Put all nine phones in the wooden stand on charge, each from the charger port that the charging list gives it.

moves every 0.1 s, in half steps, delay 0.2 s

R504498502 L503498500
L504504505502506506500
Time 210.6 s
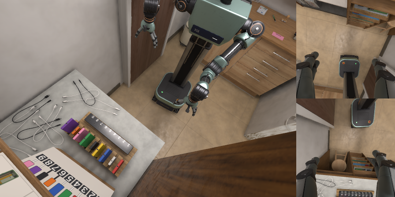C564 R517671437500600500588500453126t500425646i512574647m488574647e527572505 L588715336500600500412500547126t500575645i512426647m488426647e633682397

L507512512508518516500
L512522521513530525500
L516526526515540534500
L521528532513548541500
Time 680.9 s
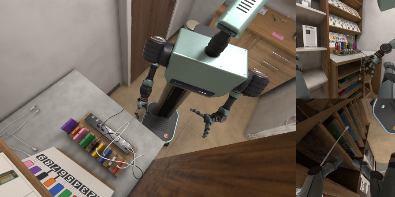C564 R517767334490576435587539532062t500484645i512604628m488523647e542673430 L611726315406480472471505596126t500596632i512397628m488397628e681673375

hold
hold
hold
hold
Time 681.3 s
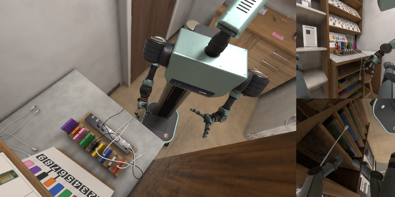C564 R517767334490576435587539532062t500484645i512604628m488523647e542673430 L612726315406480472471505596126t500596632i512397628m488397628e681673375

hold
hold
R482506507502504499500
R466512513503508500500
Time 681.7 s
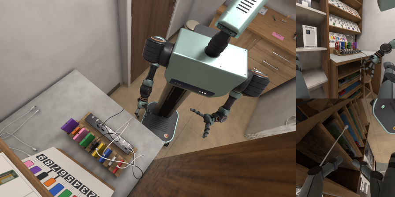C564 R517767334490576435587539532062t500484645i512604628m488523647e542673430 L611726315406480472471505596126t500596632i512397628m488397628e681673375

R458516509503514500500
R459516500502518499500
R469512487502516499500
R474508475501512502500
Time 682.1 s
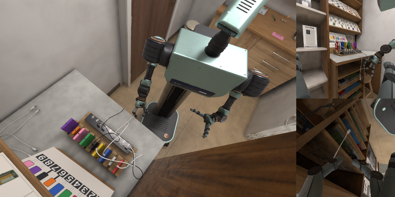C564 R511769336486576437588538527062t500484645i512604628m488523647e537674431 L611726315406480472471505596126t500596632i512397628m488397628e681673375

R484506472501508502500
R496502470
R511500473500498500500
R522500476500494500500
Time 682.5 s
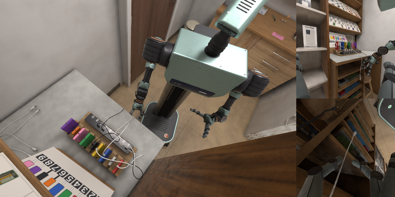C564 R506771332481577439590538519062t500484645i512604628m488523647e535678427 L611726315406480472471505596126t500596632i512397628m488397628e681673375

R526500478500492500500
R526500478500492500500
R526500478500492500500
R528500477500490500500
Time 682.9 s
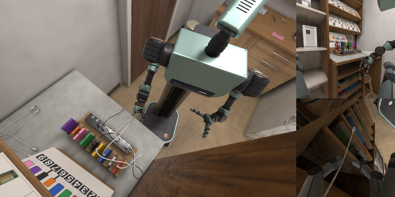C564 R509772326482577438590538522062t500484645i512604628m488523647e540680423 L611726315406480472471505596126t500596632i512397628m488397628e681673375

R526498478502486499500
R525498480502486499500
R524502488502486499500
R521506501502486499500
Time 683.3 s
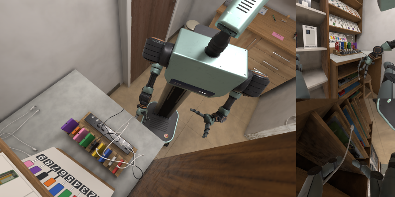C564 R515772322486577438588538527062t500484645i512604628m488523647e545682420 L612726315406480472471505596126t500596632i512397628m488397628e681673375

R517508517504488499500
R511510532507488499500
R509512536507488499500
R508510532506490498500
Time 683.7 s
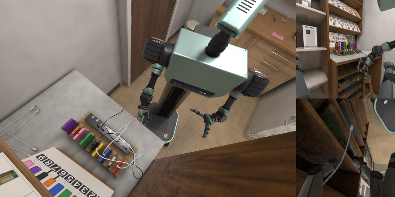C564 R521773322494578438585537538062t500484645i512604628m488523647e546682419 L612726315406480472471505596126t500596632i512397628m488397628e681673375

R505506522504494499500
R501502507
hold
hold
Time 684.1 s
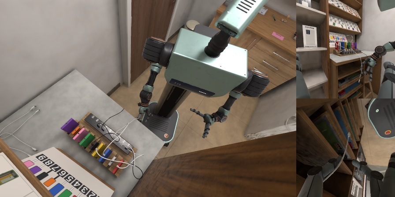C564 R523775328498581441582535545062t500484645i512604628m488523647e544680423 L611726315406480472471505596126t500596632i512397628m488397628e681673375

hold
hold
hold
hold
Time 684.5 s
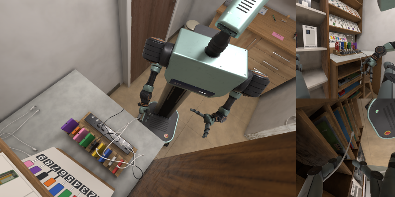C564 R523775329498581441582535546062t500484645i512604628m488523647e544680423 L612726315406480472471505596126t500596632i512397628m488397628e681673375

hold
hold
hold
hold
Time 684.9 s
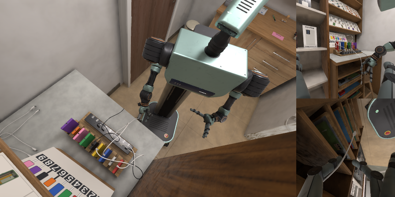C564 R523775329498581441582535546062t500484645i512604628m488523647e544680422 L612726315406480472471505596126t500596632i512397628m488397628e681673375

hold
hold
hold
hold
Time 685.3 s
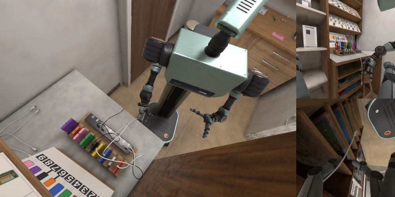C564 R523775328498581441582535546062t500484645i512604628m488523647e544680422 L612726315406480472471505596126t500596632i512397628m488397628e681673375

hold
Rt500483500
Rt500479502
Rt500479501
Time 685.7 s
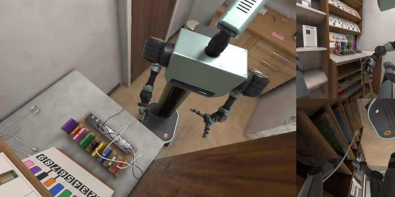C564 R523775328498581441582535546062t500484645i512604628m488523647e544680422 L612726315406480472471505596126t500596632i512397628m488397628e681673375

Rt500482500
Rt500488499
hold
hold
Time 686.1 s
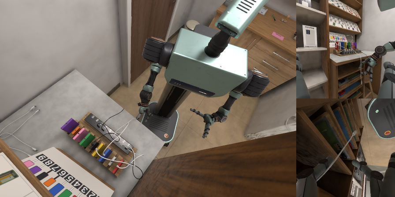C564 R523775329498581441582535546089t500457646i512604628m488523647e544680422 L612726315406480472471505596126t500596632i512397628m488397628e681673375

hold
hold
hold
hold
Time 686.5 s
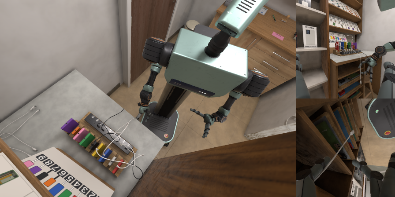C564 R523775329498581441582535546093t500453646i512604628m488523647e544680422 L612726315406480472471505596126t500596632i512397628m488397628e681673375

hold
Rt500501500
hold
hold
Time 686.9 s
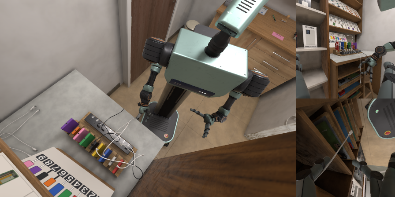C564 R523775329498581441582535546093t500453646i512604628m488523647e544680422 L612726315406480472471505596126t500596632i512397628m488397628e681673375

hold
hold
hold
hold
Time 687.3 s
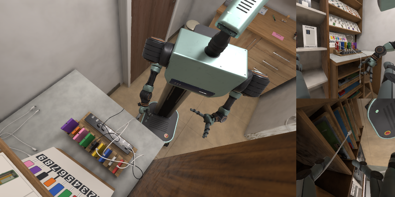C564 R523775328498581441582535546092t500454646i512604628m488523647e544680422 L612726315406480472471505596126t500596632i512397628m488397628e681673375

hold
hold
hold
R491500508
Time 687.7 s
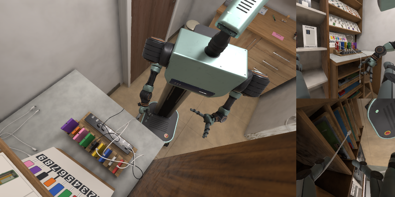C564 R523775329498581441582535546092t500454646i512604628m488523647e544680422 L612726315406480472471505596126t500596632i512397628m488397628e681673375

R482500515
R478500521
R481502524
R490506529
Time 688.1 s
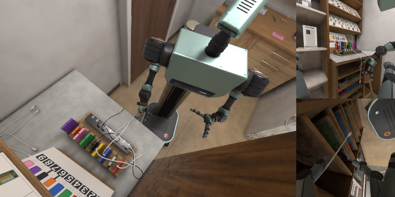C564 R520775331498581441582535546092t500454646i512604628m488523647e542679424 L612726315406480472471505596126t500596632i512397628m488397628e681673375

R497510534
R500510534
R500508531
R498506517
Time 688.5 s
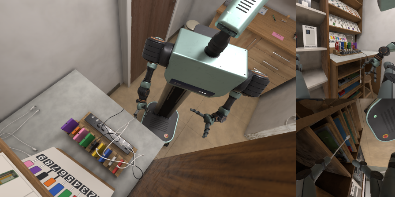C564 R518776337498581441582535546092t500454646i512604628m488523647e537677428 L611726315406480472471505596126t500596632i512397628m488397628e681673375

hold
hold
hold
hold
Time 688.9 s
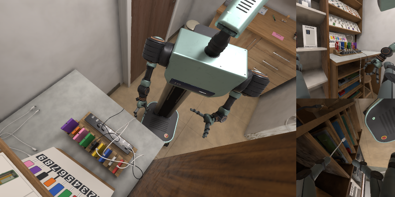C564 R518777341498581441582535546092t500454646i512604628m488523647e536675429 L611726315406480472471505596126t500596632i512397628m488397628e681673375

R500498500
hold
hold
hold
